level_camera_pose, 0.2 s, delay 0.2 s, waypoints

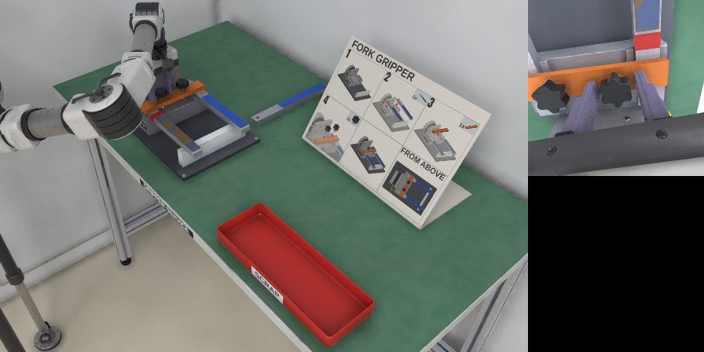R -275 853 1245, 0 100 0, -70 0 -71, 43. Base. Camera 949, 0 68 73, 100 0 0
R431713561500600500430500429043 B500500500

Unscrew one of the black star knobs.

R431713561500600500425500434043
